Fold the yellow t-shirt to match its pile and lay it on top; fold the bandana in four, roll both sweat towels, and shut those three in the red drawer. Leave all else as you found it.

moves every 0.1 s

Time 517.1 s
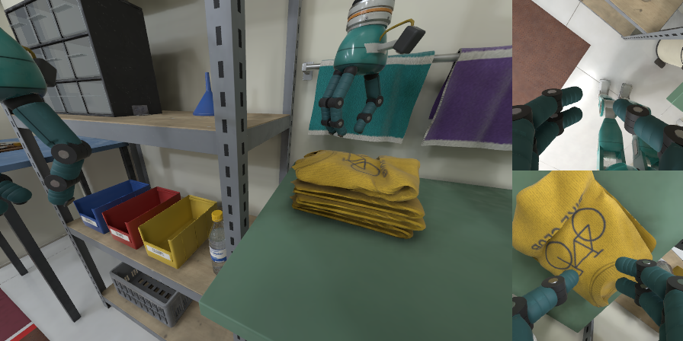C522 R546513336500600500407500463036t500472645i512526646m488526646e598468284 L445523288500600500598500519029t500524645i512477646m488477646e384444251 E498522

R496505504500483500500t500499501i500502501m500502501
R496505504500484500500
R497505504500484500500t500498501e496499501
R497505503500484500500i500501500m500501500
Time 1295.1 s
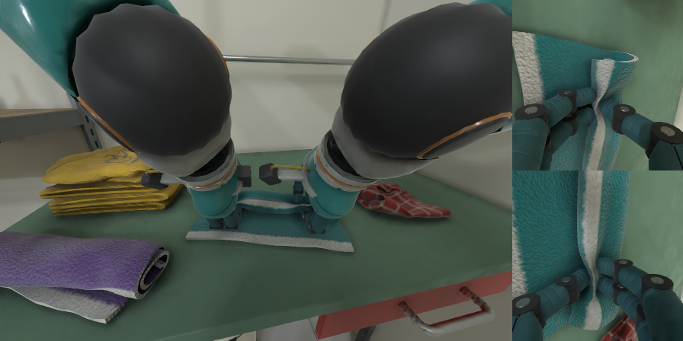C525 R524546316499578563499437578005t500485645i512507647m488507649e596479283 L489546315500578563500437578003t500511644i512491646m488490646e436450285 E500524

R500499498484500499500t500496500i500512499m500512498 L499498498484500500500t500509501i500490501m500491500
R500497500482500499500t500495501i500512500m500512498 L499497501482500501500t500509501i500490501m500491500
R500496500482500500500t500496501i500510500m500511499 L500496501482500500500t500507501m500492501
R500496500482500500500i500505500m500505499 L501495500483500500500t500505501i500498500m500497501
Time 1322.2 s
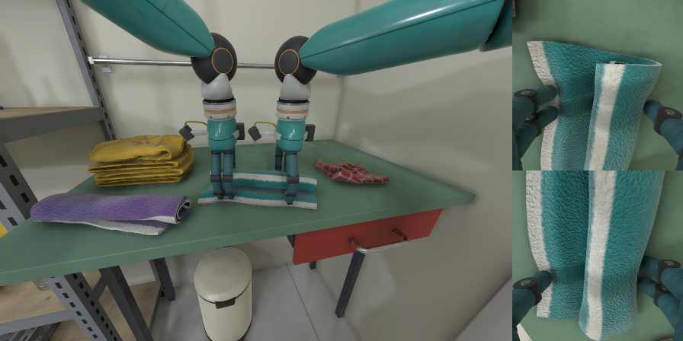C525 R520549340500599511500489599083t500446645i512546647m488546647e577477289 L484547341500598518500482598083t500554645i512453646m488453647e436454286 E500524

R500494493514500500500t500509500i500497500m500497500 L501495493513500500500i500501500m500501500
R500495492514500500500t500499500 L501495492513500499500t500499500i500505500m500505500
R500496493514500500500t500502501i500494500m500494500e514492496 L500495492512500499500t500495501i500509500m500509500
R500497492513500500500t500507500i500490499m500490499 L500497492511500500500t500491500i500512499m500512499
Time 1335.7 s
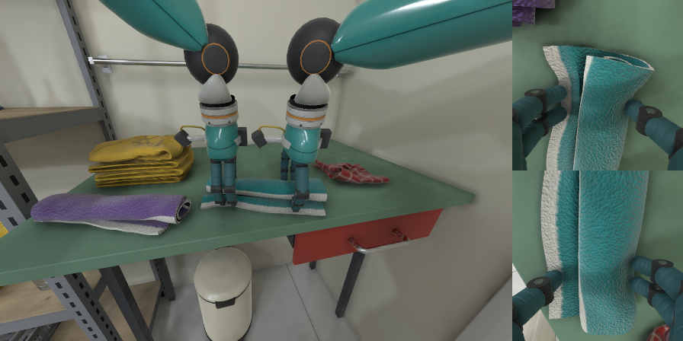C524 R521548331500597524500476597067t500457646i512541647m488540647e587474286 L486547333500598522500478598056t500536645i512463647m488462647e437447285 E500524

Rt500498500 Li500502500m500503500
hold
R500502501497500499500t500507500i500492500m500492500 L500500501497500500500t500496500i500504500m500504500
R501500502491500499500t500512500i500488500m500488500 L500498502493500500500t500492499i500507499m500507499
R500499503489500500500t500512500i500488500m500488500 L500498503490500500500t500489498i500509499m500509499
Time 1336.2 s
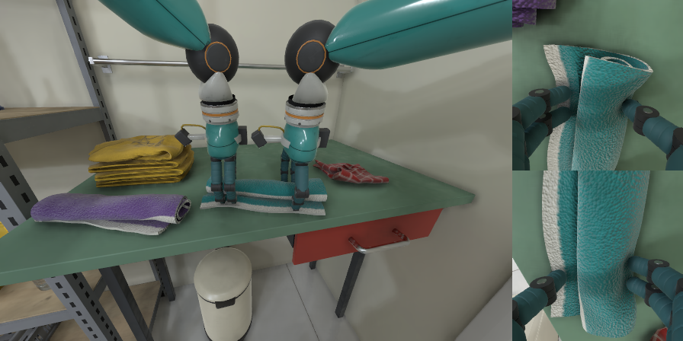C524 R522548331501598518500482598055t500463646i512535647m488535647e586475287 L486547333500599517500483599047t500532645i512467646m488467646e437449285 E500524

R500497503490500501500t500510500i500495500m500495500 L500498502491500500500t500489498i500509499m500509499
R500498502492500500500t500505500i500495500m500495500 L500499500493500500500t500491499i500508499m500508499
R499499501495500500500t500502499m500497499 L500498500496500500500t500493499i500507499m500507499
R499499500497500500500t500506499i500493499m500493499 L500500500497500500500t500495499i500506499m500506499
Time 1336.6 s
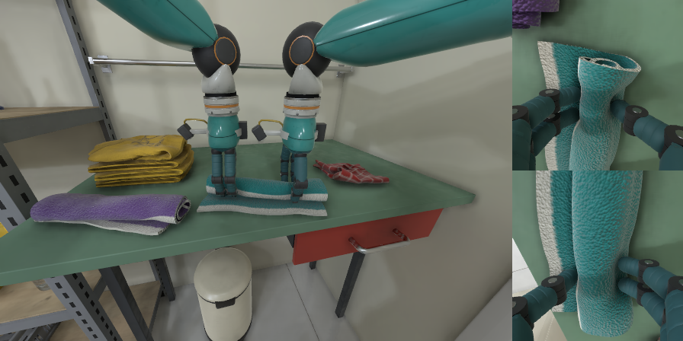C525 R521547332500600506500494600039t500471645i512527647m488528647e582475288 L486546333500600506500494600027t500520643i512477645m488476645e437453286 E500524

R500500501t500510497i500491498m500491498 Lt500497500i500504500m500504500
Rt500508498i500493498 Lt500500501i500501501m500502501
Rt500504499i500496499 Lm500500501
Rt500500501i500499500m500498500 Lt500500501
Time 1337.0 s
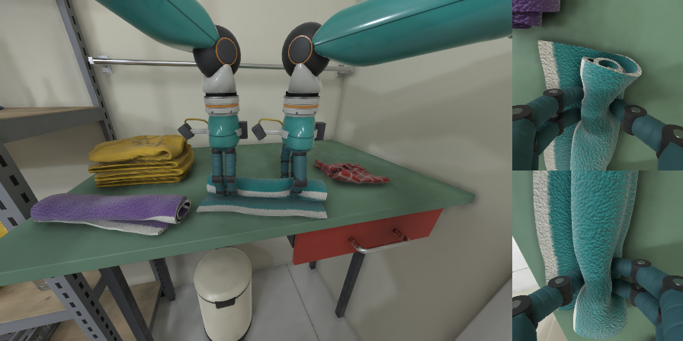C525 R521547332500600505500495600024t500479644i512520646m488520646e582475288 L486546333500600505500495600026t500521645i512479646m488477646e437454286 E500524

Ri500500501m500500501
Rt500498501 Lt500500501
hold
Rt500499501
Rt500499501
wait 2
R500500500505500500500 L500500500505500500500e501490498
R500499501510500500500 L500499500510500500500i500500501
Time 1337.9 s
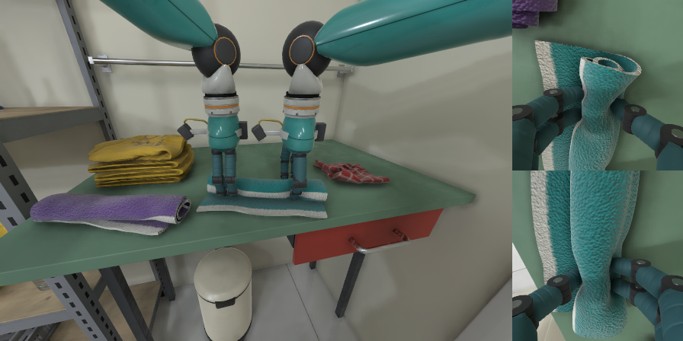C525 R521547332500600510500490600026t500477645i512520646m488520646e583475287 L486546334500599510500490599026t500522646i512479646m488477646e438452286 E500524

R501498501512500500500e510492497 L500497500512500500500
R501498500513500500500 L500498500513500500500
R500498500514500500500 L501498500514500500500
R500500500515500500500 L501499499515500500500
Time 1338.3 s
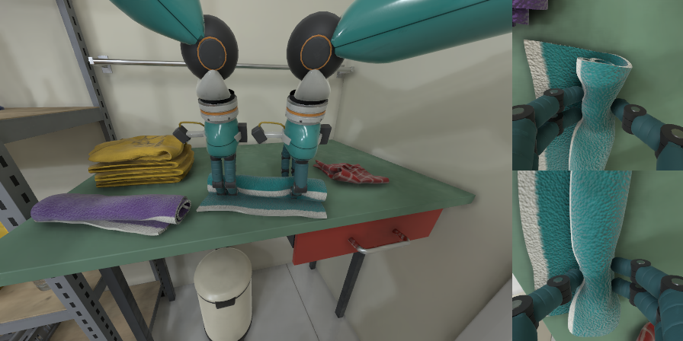C525 R522546333500595530500470595026t500477645i512520646m488520646e587473286 L486545334500595530500470595027t500522646i512479647m488477646e438444283 E500524

R500499501516500500500 L500499499516500500500e508485496
R500499501517500500500 L500499498516500500500e503493498
R500500501517500500500 L500500499516500499500
R500498501517500500500 L500499501517500499500
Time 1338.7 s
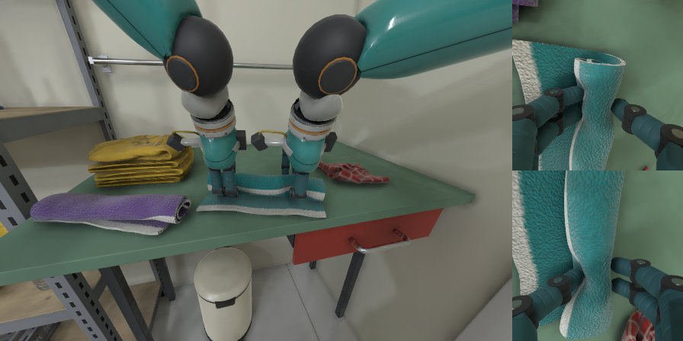C525 R522545334500585553500447585026t500477645i512520646m488520646e590473285 L486544335500585553500447585027t500522646i512479647m488477646e440440282 E500524

R500500501516500500500 L500501500517499500500
R500500501517500500500e500508499 L500501500517499500500
R500501501516500500500 L500501501516500499500
R499501501516500500500 L500501501516500499500
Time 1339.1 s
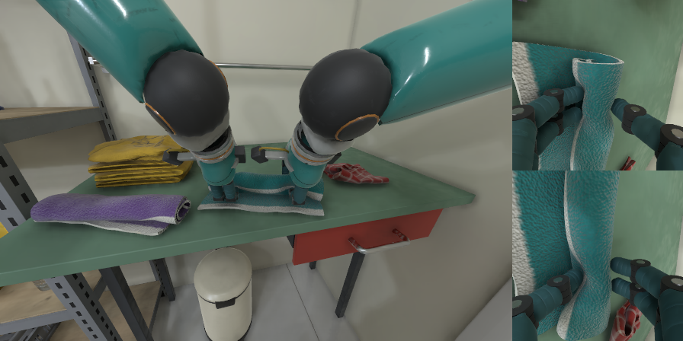C525 R522545335500569572500428569026t500477645i512520646m488520646e591477285 L486544335500569572500428569026t500522646i512478647m488477646e440445284 E500524

R499502501515500500500 L500502500515500499500
R500501501514500500500 L501501501514500500500
R500501501513500500500 L500501501513500500500
R500501501511500500500e496509500 L500502500511500500500m500501500
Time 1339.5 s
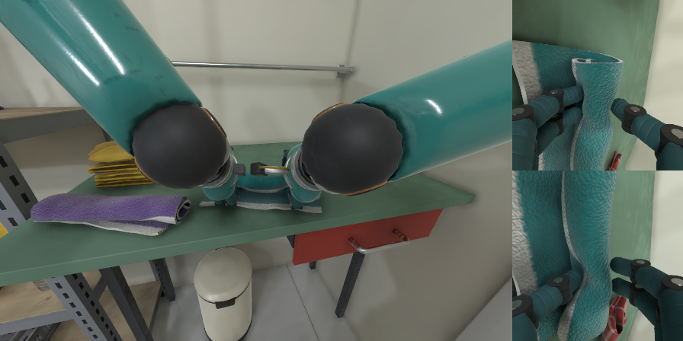C525 R522545336500553585500415553026t500477645i512520646m488520646e590483284 L486544336500553585500415553026t500522646i512478647m488478646e442452286 E500524

R500501501506500500500 L500501500506500500500
hold
R500501500
R500500500500500500500
R500500500
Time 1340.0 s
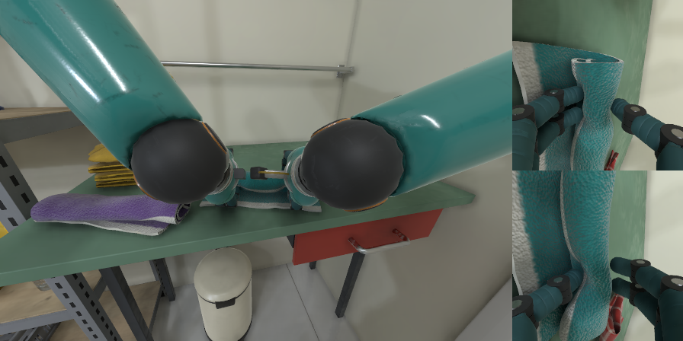C525 R521545336500550587500413550026t500477645i512520646m488520646e589484284 L486544336500550586500414550026t500522646i512479647m488478646e443454286 E500524

L500497502498500500500t500507501i500492501m500492502
L500494502496500500500t500522501i500478501m500478502
L500494501494500500500t500531500i500472500m500471500
L500496500492500500500t500525499i500475499m500476499
